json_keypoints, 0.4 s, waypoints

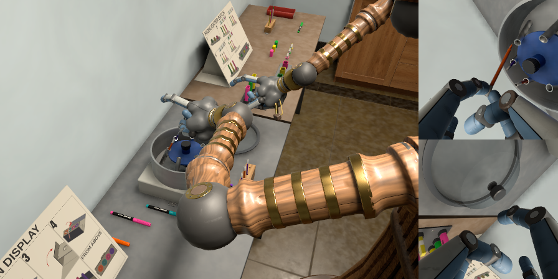R 457 -582 954, 65 -29 -70, 64 -29 71, 47, tips 0 31 134, 34 0 179, 0 97 179, -34 0 179. L 648 -285 1075, 60 -59 -54, -68 0 -74, 47, tips 0 -31 133, 10 0 178, 0 -97 179, -12 0 179. Base. Camera 454 676 1829, 9 -75 -65, -99 -14 2
{"right": {"points": [379.2, -547.5, 1038.5, 435.5, -572.2, 930.1, 478.7, -591.4, 977.8], "thumb": [0.0, 30.7, 133.6], "index": [34.3, -0.2, 179.0], "middle": [0.1, 97.5, 178.7], "ring": [-34.3, 0.5, 178.6]}, "left": {"points": [576.0, -214.3, 1140.1, 625.0, -285.2, 1050.2, 670.2, -285.0, 1099.4], "thumb": [0.0, -30.5, 133.0], "index": [10.5, -0.2, 177.6], "middle": [-0.1, -97.0, 178.9], "ring": [-12.0, 0.3, 178.9]}, "base": [0.0, 0.0, 0.000]}

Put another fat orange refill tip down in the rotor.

{"right": {"points": [379.4, -547.9, 1038.2, 435.6, -572.5, 929.7, 479.1, -591.8, 977.5], "thumb": [0.0, 30.8, 133.7], "index": [34.5, -0.2, 178.9], "middle": [0.1, 97.1, 178.5], "ring": [-34.4, 0.4, 178.5]}, "left": {"points": [571.9, -219.7, 1141.2, 624.7, -285.4, 1049.4, 668.1, -287.4, 1100.3], "thumb": [0.0, -30.9, 133.0], "index": [4.7, -0.9, 174.2], "middle": [-0.1, -96.8, 178.7], "ring": [-6.7, 0.9, 176.3]}, "base": [0.0, -0.1, 0.000]}
